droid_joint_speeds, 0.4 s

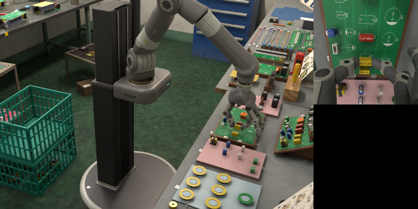R joints 35 28 34 109 -36 56 -6, 570 -62 63, 2 0 -100, 100 1 2, 21, tips 0 -24 175, 30 95 176, 0 21 178, -30 95 176. Torso joints 655. Base. Camera 777 -1396 881, -36 79 -49, 90 43 3

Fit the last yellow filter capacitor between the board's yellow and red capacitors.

[0.00, 0.01, 0.00, 0.00, 0.00, 0.00, -0.02, 0.96, 0.000, 0.000, 0.000, 0.000, 0.000, 0.000, 0.000, 0.000, 0.000, 0.000, 0.000, 0.000, 0.000, 0.000, 0.000, 0.000]
